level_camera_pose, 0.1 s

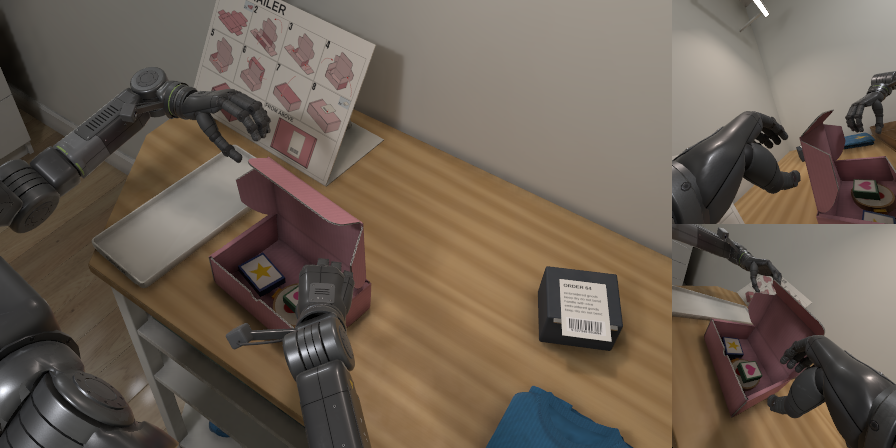R -42 886 647, -3 92 39, 6 -38 92, 52, tips 15 13 125, 21 80 125, 4 80 125, -12 81 121, -28 83 109. L -165 836 955, 63 53 -56, -60 79 7, 52, tips 15 -14 125, 21 -80 125, 4 -80 125, -12 -81 122, -28 -83 109. Base. Camera 1047, -1 74 68, 100 1 0
R489722412497592539506462592052t500500500i500500500m500500500r500500500l500500500 L459709489563553444440579507052t500500500i500500500m500500500r500500500l500500500 B500500500

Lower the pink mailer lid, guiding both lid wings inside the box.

R493718409493588547496453588052 L460711490564550441441581504053
